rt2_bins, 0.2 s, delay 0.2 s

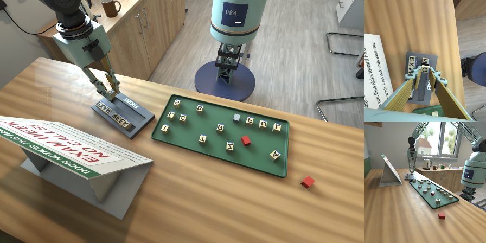R 811 -343 79, 0 2 -100, -94 33 1, 27. Camera 1179 107 592, -51 -23 -83, -33 94 -5

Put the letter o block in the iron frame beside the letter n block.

0 128 128 126 128 128 128 230
